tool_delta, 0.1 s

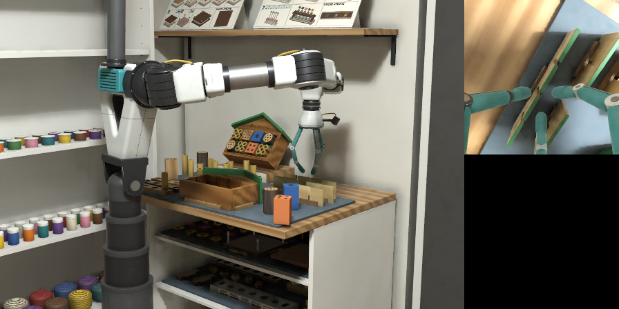R 261 437 2149, 0 100 0, -69 0 -73, 32, tips 0 -23 199, 19 11 200, -20 11 200. Base. Camera 1370, 0 18 98, 100 0 0

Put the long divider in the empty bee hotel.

R499498533501499500501t500499500i500500500m500500500 B500500500
